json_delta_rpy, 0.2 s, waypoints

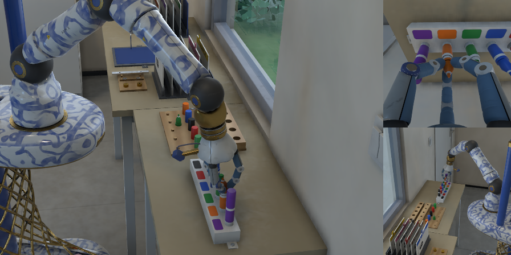R 620 -176 103, 18 9 -98, 12 99 11, 11, tips 0 -12 145, 13 8 146, -12 7 146. Base. Camera 758 -1243 867, -18 85 -49, 98 22 3

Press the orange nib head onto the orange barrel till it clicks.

{"arm": {"position": {"x": -2.4, "y": -1.1, "z": -0.7}, "rotation": {"roll": 2.0, "pitch": -4.6, "yaw": -0.1}, "grip": 0.00, "thumb": {"thumb_x": 0.0, "thumb_y": 7.3, "thumb_z": -3.3}, "index": {"index_x": -14.3, "index_y": -6.1, "index_z": -7.3}, "middle": {"middle_x": 14.0, "middle_y": -6.5, "middle_z": -7.3}}, "base": {"forward": -0.1, "left": -0.1, "turn_left": 0.0}}
